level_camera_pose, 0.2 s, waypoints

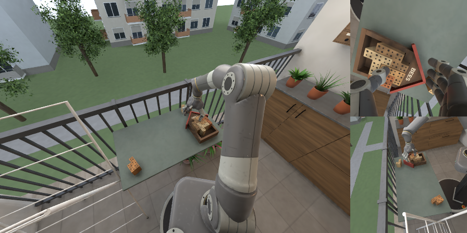R 142 680 593, 0 100 -1, -76 0 65, 97, tips 0 -61 176, 30 57 179, 0 60 178, -30 60 178. Base. Camera 806, 0 76 65, 100 0 0
R535670398500600499424500565097t500500500i500500500m500500500r500500500 B500500500

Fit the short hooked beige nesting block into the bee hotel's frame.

R533670409500600500408500539098i500502499r500499500
